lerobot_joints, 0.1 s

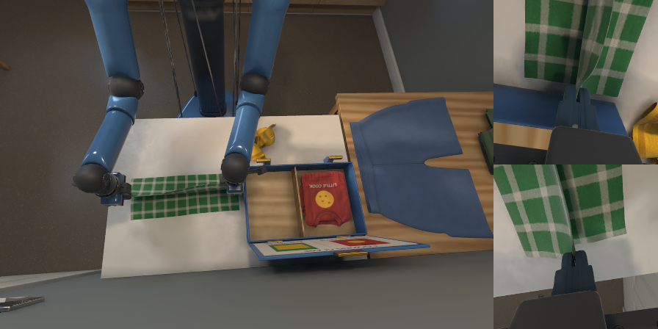R joints 7 23 84 0 -107 -97, 564 -274 79, 0 0 -100, 100 0 0, 2. L joints -15 22 86 0 -108 -75, 547 92 80, 0 0 -100, -100 0 0, 2. Torso joints 682. Base. Camera 751 64 947, -31 9 -95, 6 100 7
{"right_j1.pos": 6.9, "right_j2.pos": 22.5, "right_j3.pos": 84.5, "right_j4.pos": 0.2, "right_j5.pos": -106.9, "right_j6.pos": -97.0, "right_grip.pos": 2, "left_j1.pos": -14.8, "left_j2.pos": 21.9, "left_j3.pos": 85.6, "left_j4.pos": 0.1, "left_j5.pos": -107.6, "left_j6.pos": -75.0, "left_grip.pos": 2, "t1.pos": 682.0, "forward.pos": 0.0, "left.pos": 0.0, "turn_left.pos": 0.0}

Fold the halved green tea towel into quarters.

{"right_j1.pos": 6.5, "right_j2.pos": 27.2, "right_j3.pos": 75.3, "right_j4.pos": -0.5, "right_j5.pos": -106.0, "right_j6.pos": -96.7, "right_grip.pos": 1, "left_j1.pos": -13.9, "left_j2.pos": 26.1, "left_j3.pos": 77.1, "left_j4.pos": 1.0, "left_j5.pos": -106.7, "left_j6.pos": -75.7, "left_grip.pos": 0, "t1.pos": 682.0, "forward.pos": 0.0, "left.pos": -0.2, "turn_left.pos": 0.0}
